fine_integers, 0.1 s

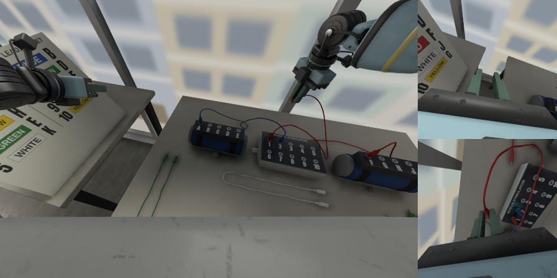R 613 -324 975, 2 2 -100, -97 -25 -2, 12. L 567 347 1047, 81 -7 -59, -9 -100 0, 25. Base. Head 0 54. Camera 186 0 1304, 59 0 -81, 0 -100 0
61290,-32441,97519,-24630,19086,-54,1155,56675,34710,104734,27593,-1281,14084,2454,0,0,0,-9,9442

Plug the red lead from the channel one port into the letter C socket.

59720,-29083,100309,-26894,17110,-2039,0,56664,34699,104756,27591,-1282,14086,2454,-2,-20,-1,-9,9437
